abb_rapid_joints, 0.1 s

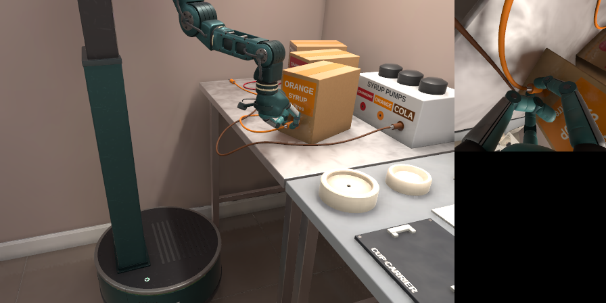R joints 61 24 60 -1 -84 -79, 371 -344 869, 59 20 -78, 74 25 63, 24, tips 0 30 106, 14 8 150, -14 8 150. Torso joints 821. Base. Camera -136 -1219 1290, 30 84 -45, 94 -34 0
MoveAbsJ [60.9,23.7,60.0,-1.3,-83.9,-79.5], vmax, fine, tool0;
g_MoveTo 24.5;
Set_thumb [0.0,29.7,106.5];
Set_index [13.8,8.0,150.4];
Set_middle [-13.8,8.0,150.3];
Set_torso [821.4];
Set_base [0.0,0.0,0.0];

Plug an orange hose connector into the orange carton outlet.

MoveAbsJ [58.2,24.7,58.1,-1.3,-83.1,-76.9], vmax, fine, tool0;
g_MoveTo 9.9;
Set_thumb [0.0,29.7,106.4];
Set_index [-5.4,-3.0,138.7];
Set_middle [5.4,-3.1,138.7];
Set_base [-0.2,0.0,-0.1];
